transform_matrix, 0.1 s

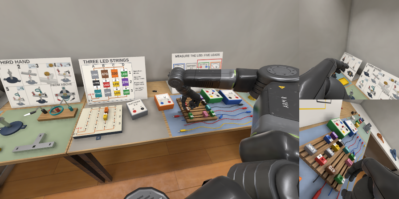R 381 -427 111, -16 4 -99, -19 -98 -1, 25, tips 15 27 124, 24 67 125, 7 67 126, -10 40 66, -21 39 59. L 435 368 441, 77 -22 -60, -50 -79 -35, 96, tips 15 12 123, 21 -106 124, 4 -106 125, -13 -107 122, -28 -104 102. Base. Head -25 40. Camera 99 -36 561, 65 -33 -69, -43 -90 3
right matrix: 0.968 -0.188 -0.164 0.381 -0.184 -0.982 0.037 -0.427 -0.168 -0.005 -0.986 0.111; gripper: 0.025; thumb: 0.015 0.027 0.124; index: 0.024 0.067 0.125; middle: 0.007 0.067 0.126; ring: -0.010 0.040 0.066; little: -0.021 0.039 0.059
left matrix: 0.396 -0.502 0.768 0.435 -0.568 -0.792 -0.225 0.368 0.722 -0.347 -0.599 0.441; gripper: 0.096; thumb: 0.015 0.012 0.123; index: 0.021 -0.106 0.124; middle: 0.004 -0.106 0.125; ring: -0.013 -0.107 0.122; little: -0.028 -0.104 0.102
base: 0.000 0.000 0.000
head: -0.444 0.699

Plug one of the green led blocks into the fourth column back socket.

right matrix: 0.945 -0.289 -0.152 0.365 -0.285 -0.957 0.050 -0.456 -0.159 -0.004 -0.987 0.094; thumb: 0.014 0.027 0.124; index: 0.023 0.067 0.125; little: -0.022 0.040 0.059
left matrix: 0.397 -0.502 0.768 0.434 -0.567 -0.792 -0.224 0.368 0.721 -0.347 -0.599 0.441
head: -0.442 0.697
